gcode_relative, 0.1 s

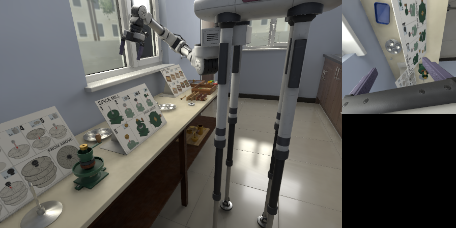R 630 156 455, 24 24 -94, -97 1 -25, 110. Base. Camera -81 1015 515, 45 -82 -36, -88 -46 -6

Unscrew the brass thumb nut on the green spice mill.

G91 G1 X-2.4 Y9.0 Z-4.6 A0.3 B0.4 C-1.0 S110.0
